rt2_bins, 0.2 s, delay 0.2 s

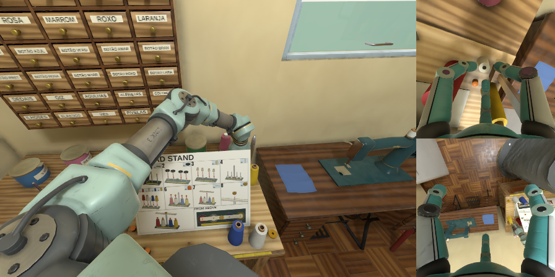R 336 -339 1405, 0 0 -100, 0 100 0, 142, tips 0 -82 147, 71 41 147, -71 41 147. L 651 253 915, 20 6 -98, 98 -1 20, 38, tips 0 26 146, 23 -13 146, -24 -14 147. Base. Camera 97 47 1536, 63 43 -65, 57 -82 0

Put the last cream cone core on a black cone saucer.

0 128 128 128 128 128 128 0 128 128 128 128 128 128 128 128 128 128 129 119 128 129 128 187 128 128 128 128 128 128 128 128 128 128 128 128
